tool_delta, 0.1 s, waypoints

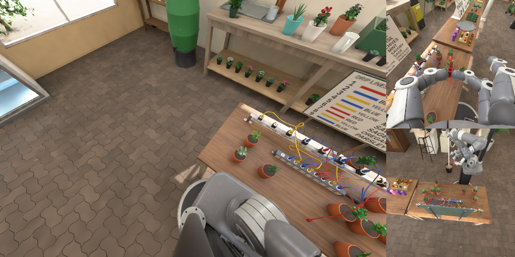R 567 297 14, 77 56 -30, -33 -5 -94, 6, tips 0 -17 159, 30 93 177, 0 12 162, -30 93 177. Base. Head 35 61. Camera 858, 0 87 49, 100 0 0

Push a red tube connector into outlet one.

R500500499501500499494t500509495m500488493r500500500 B500500500
